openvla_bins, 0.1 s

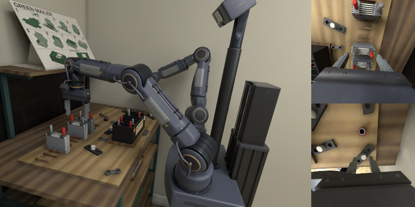R -27 49 1196, -10 95 29, 18 -27 95, 36. L -363 49 828, -10 95 29, -97 -16 18, 85. Base. Camera 449, 10 -95 -29

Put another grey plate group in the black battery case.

128 128 128 128 128 128 83 127 132 129 128 128 128 136 128 128 128
